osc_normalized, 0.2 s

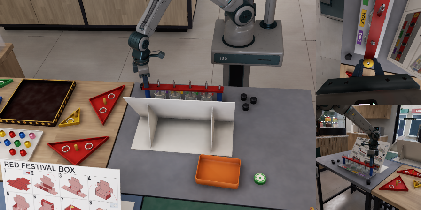R 459 -399 120, 0 1 -100, 95 31 1, 29. Base. Camera 1676 6 1202, -69 -21 -69, -19 98 -10

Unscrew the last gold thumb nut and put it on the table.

[-0.003, 0.005, 0.019, 0.000, 0.000, 0.000, 1.00, 0.000, 0.000, 0.000]
